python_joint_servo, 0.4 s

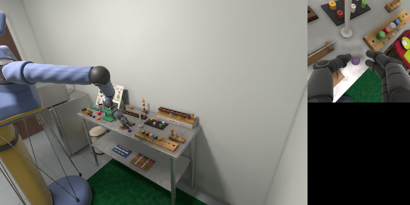R joints 85 44 -122 108 -71 -46 -87, 711 -390 919, 39 -41 -82, -45 -87 22, 39, tips 0 -32 177, 15 29 178, -15 30 178. Torso joints 908. Base. Camera 197 -1514 1702, 53 73 -43, 79 -61 -8
arm.servo_j([1.479, 0.761, -2.135, 1.892, -1.240, -0.807, -1.523])
arm.gripper.move(0.039)
arm.move_thumb(0.000, -0.032, 0.177)
arm.move_index(0.015, 0.029, 0.178)
arm.move_middle(-0.015, 0.030, 0.178)
torso.move(0.908)
base.move(0.000, 0.000, 0.000)

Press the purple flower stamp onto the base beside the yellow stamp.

arm.servo_j([1.465, 0.764, -2.136, 1.885, -1.215, -0.819, -1.536])
arm.move_thumb(0.000, -0.031, 0.176)
arm.move_index(0.015, 0.029, 0.177)
arm.move_middle(-0.015, 0.031, 0.178)
